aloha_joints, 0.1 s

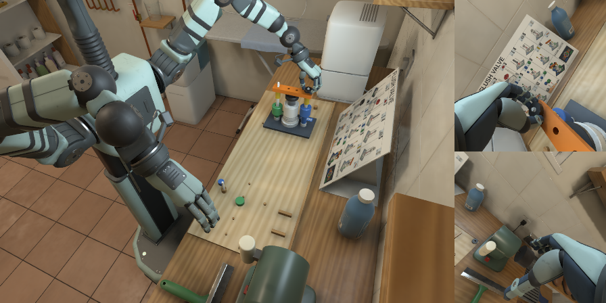R joints 153 28 54 89 67 -23 -32, 537 -187 418, 0 0 -100, 100 0 0, 81, tips 13 -10 103, 18 89 104, 3 90 105, -11 90 102. L joints 150 27 -45 96 -33 -16 -32, 476 506 208, 0 0 -100, -100 1 0, 21, tips 12 -22 104, 21 -56 106, 5 -56 105, -8 -36 47. Torso joints 827. Base. Camera 786 -354 883, -44 50 -75, 81 57 -9
[2.612, 0.468, -0.780, 1.668, -0.581, -0.271, -0.560, 0.26, 0.012, -0.022, 0.104, 0.021, -0.056, 0.106, 0.005, -0.056, 0.105, -0.008, -0.036, 0.047, 2.663, 0.486, 0.947, 1.549, 1.174, -0.399, -0.551, 1.00, 0.013, -0.010, 0.103, 0.018, 0.089, 0.104, 0.003, 0.090, 0.105, -0.011, 0.090, 0.102, 0.827, 0.000, 0.000, 0.000]

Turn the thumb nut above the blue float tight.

[2.551, 0.631, -0.750, 1.416, -0.822, -0.568, -0.819, 0.08, 0.016, -0.048, 0.094, 0.018, -0.041, 0.101, 0.005, -0.046, 0.101, -0.008, -0.035, 0.047, 2.663, 0.488, 0.946, 1.550, 1.174, -0.399, -0.552, 1.00, 0.013, -0.010, 0.103, 0.018, 0.089, 0.104, 0.003, 0.090, 0.105, -0.011, 0.090, 0.102, 0.827, 0.000, 0.000, 0.000]
